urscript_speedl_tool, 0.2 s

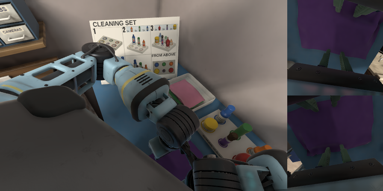R 124 466 13, 1 100 1, 89 -1 45, 31. L 74 465 117, 0 100 0, -89 0 -45, 31. Base. Head 36 52. Camera 483, 0 79 62, 100 0 0

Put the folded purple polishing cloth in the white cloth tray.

speedl(in_tool([-0.003, 0.004, 0.011, 0.00, 0.00, 0.00]), a=5) # right
rq_move(183) # right
speedl(in_tool([0.005, 0.003, 0.011, 0.00, 0.00, 0.00]), a=5) # left
rq_move(183) # left
set_base([0.000, 0.000, 0.00])
set_head([0.00, 0.00])
